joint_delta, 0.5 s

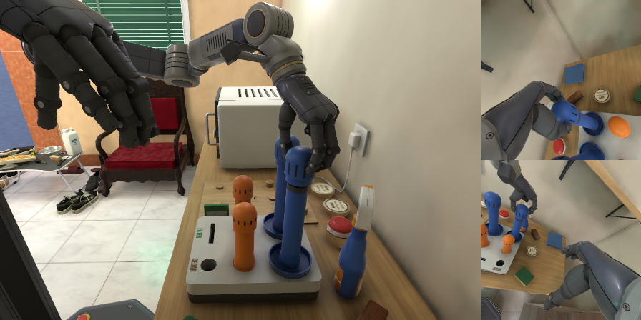R joints 85 104 -35 137 104 -110 81, 290 -270 412, 0 0 -100, 90 -44 0, 96, tips 15 -12 123, 21 106 124, 4 106 125, -13 107 122, -28 104 102. L joints -8 83 -64 51 75 -68 -11, 565 -169 300, 0 0 -100, -42 91 0, 45, tips 15 -17 124, 24 -76 125, 6 -77 125, -10 -42 56, -22 -42 51. Torso joints 569. Base. Camera 384 -543 488, 18 89 -43, 98 -20 0

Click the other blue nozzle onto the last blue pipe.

R500500499500499500499500t500500500r500500500 L506484497510492509500485t504458485i497523494m499523492r500500501l500500500 B500500500
